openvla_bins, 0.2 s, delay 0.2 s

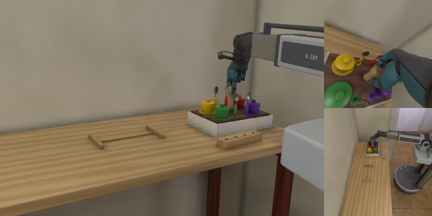R 287 -76 1479, -3 97 26, 2 -26 97, 30, tips 14 23 122, 24 69 123, 6 69 123, -8 28 66, -17 31 57. Base. Camera 464, 2 -97 -26

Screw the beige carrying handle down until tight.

127 128 127 125 202 149 41 129 131 127 128 127 128 128 127 128 128 128 128 128 128 127 128 128 128
